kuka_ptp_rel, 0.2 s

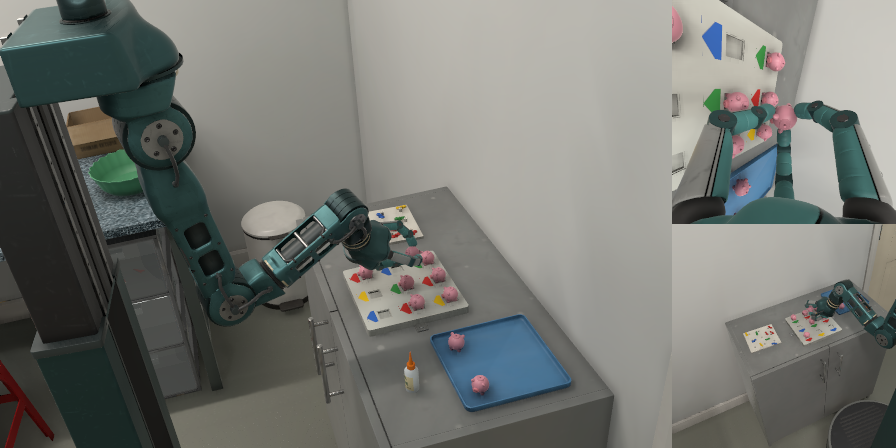R joints -17 2 114 19 -98 21, 494 176 102, 77 30 -57, 64 -26 73, 26, tips 0 -21 152, 20 11 152, -18 10 152. Torso joints 706. Base. Camera 251 -992 943, 7 84 -53, 98 -15 -11

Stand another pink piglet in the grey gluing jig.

PTP_REL {A1 -4.45, A2 6.91, A3 -6.43, A4 7.06, A5 -4.94, A6 19.56}
GRIP(11.2)
